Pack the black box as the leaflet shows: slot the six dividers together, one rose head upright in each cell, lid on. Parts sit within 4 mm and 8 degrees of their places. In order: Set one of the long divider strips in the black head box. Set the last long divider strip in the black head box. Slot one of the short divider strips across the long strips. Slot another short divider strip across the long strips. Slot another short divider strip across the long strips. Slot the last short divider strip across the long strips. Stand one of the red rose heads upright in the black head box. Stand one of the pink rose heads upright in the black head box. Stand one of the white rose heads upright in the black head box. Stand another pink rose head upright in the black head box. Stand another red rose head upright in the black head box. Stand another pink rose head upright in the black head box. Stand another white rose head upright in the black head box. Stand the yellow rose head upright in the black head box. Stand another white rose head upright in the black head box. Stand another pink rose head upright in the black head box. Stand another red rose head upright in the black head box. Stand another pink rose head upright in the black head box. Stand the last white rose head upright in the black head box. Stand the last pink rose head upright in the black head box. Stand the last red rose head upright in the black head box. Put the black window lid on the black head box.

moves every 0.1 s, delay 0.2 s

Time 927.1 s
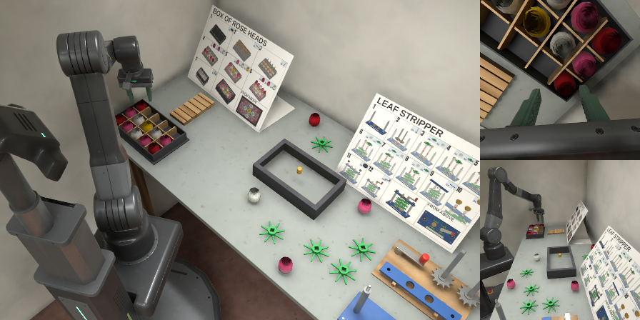C550 R411769544500600509400500500055e407659462

R539498449
R540499448499500499500
R540500449
R539500449498500500500
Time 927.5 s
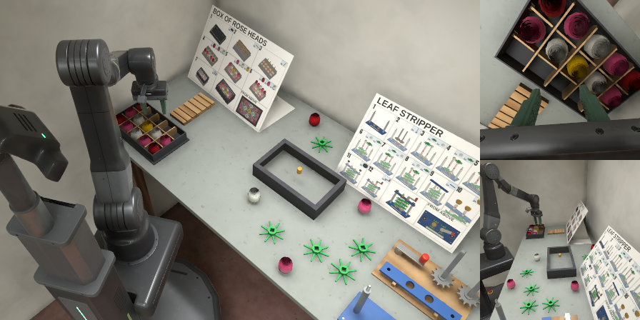C550 R428766521500600508400500500055e413653446

R539500449
R540500449
R540500449499500499500
R540499449
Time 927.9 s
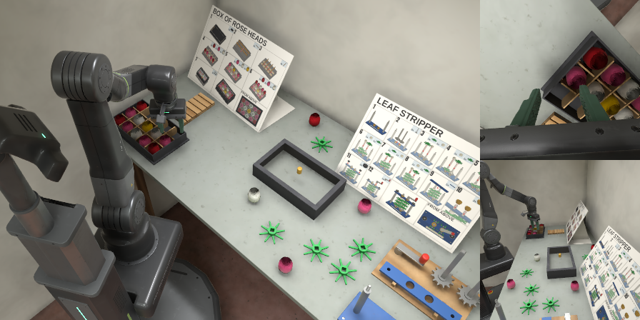C550 R445767499499600507400499500055e416650431

R540499449498500499500
R539500449
R539501450
R540500450498500499500
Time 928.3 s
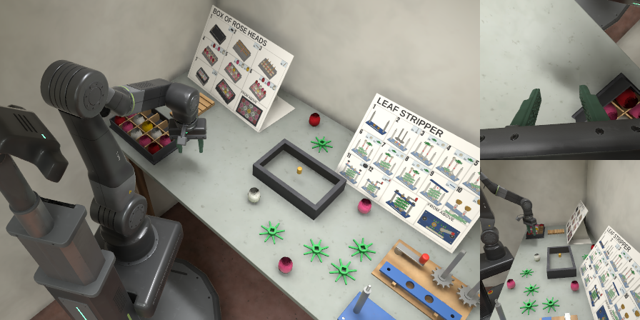C550 R462766476499600506400499500055e415650420

R541500449
R541500449
R540500450498500499500
R540500450
